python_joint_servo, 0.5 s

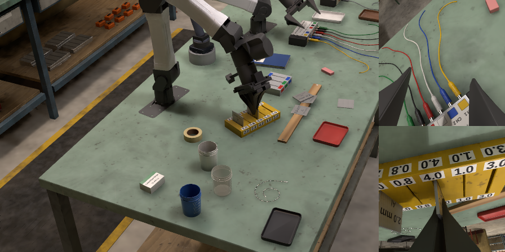R joints 13 -3 128 27 106 26, 380 -254 45, 51 -16 -85, 29 96 -1, 2. L joints -33 -69 169 30 58 113, 285 299 106, 84 -9 -54, -44 -69 -57, 75. Camera 1141 -1483 1016, -52 63 -58, 80 60 -7
right.servo_j([0.231, -0.054, 2.236, 0.464, 1.848, 0.456])
right.gripper.move(0.002)
left.servo_j([-0.585, -1.204, 2.943, 0.526, 1.007, 1.978])
left.gripper.move(0.075)

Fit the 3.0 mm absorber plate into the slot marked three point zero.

right.servo_j([0.244, -0.076, 2.144, 0.578, 1.864, 0.469])
right.gripper.move(0.000)
